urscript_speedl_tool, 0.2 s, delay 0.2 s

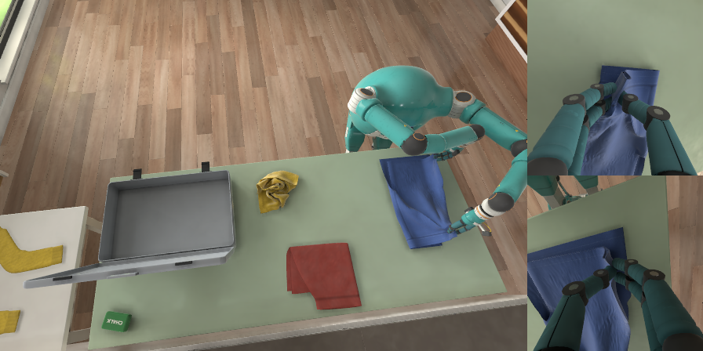R 892 1188 648, -6 100 4, 99 6 -10, 0, tips 0 -6 146, 12 4 147, -12 5 148. L 830 1155 261, -24 94 -24, -95 -28 -13, 0, tips 0 8 146, 12 -6 147, -12 -4 147. Base. Camera 1269, 0 91 42, 100 0 0

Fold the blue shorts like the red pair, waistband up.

speedl(in_tool([0.012, -0.070, -0.079, -0.13, 0.01, -0.16]), a=5) # right
rq_move(255) # right
set_thumb([0.000, 0.000, 0.000]) # right
set_index([0.000, 0.000, 0.000]) # right
set_middle([0.000, 0.000, 0.000]) # right
speedl(in_tool([0.012, 0.060, -0.026, -0.05, 0.11, -0.03]), a=5) # left
rq_move(255) # left
set_thumb([0.000, 0.000, 0.000]) # left
set_index([0.000, 0.000, 0.000]) # left
set_middle([0.000, 0.000, 0.000]) # left
set_base([0.000, 0.000, 0.00])
